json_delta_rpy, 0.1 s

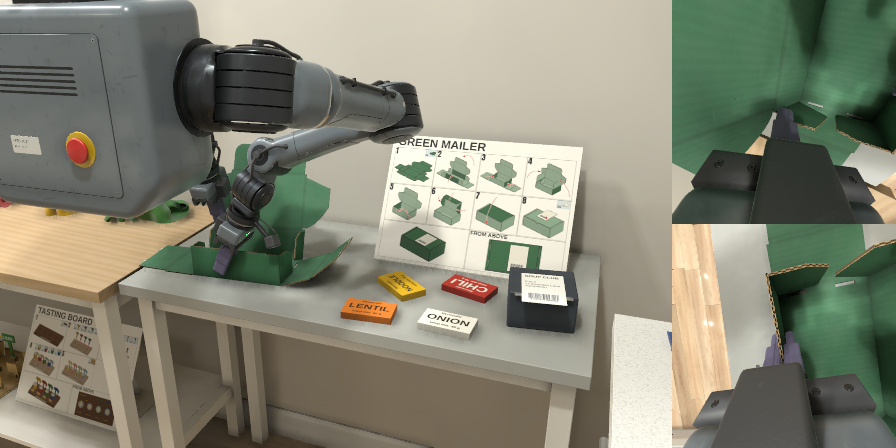R 362 55 31, -3 44 -90, 100 5 0, 7. L 492 134 88, 33 1 -95, -94 -4 -33, 0. Base. Camera -689 -658 616, 86 36 -37, 37 -93 -3

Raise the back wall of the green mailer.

{"right": {"grip": 0.00}, "left": {"position": {"x": -7.1, "y": -0.5, "z": -0.4}, "rotation": {"roll": 0.2, "pitch": -1.3, "yaw": 0.0}}}
